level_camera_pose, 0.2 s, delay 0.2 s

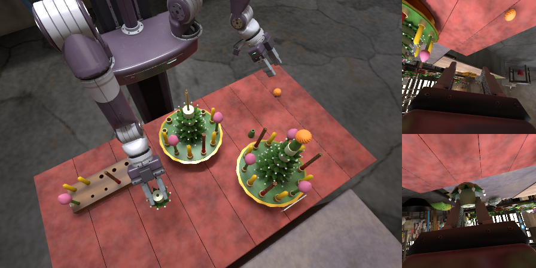R -135 655 127, 30 67 -68, 91 0 41, 31. L 278 592 600, 65 68 -34, 48 -1 88, 58. Base. Camera 1662, 0 89 47, 100 0 0
R466664282530567432591500541031 L570648400565568466548499588058 B500500500

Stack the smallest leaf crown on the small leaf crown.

R471648300537568436586500550000
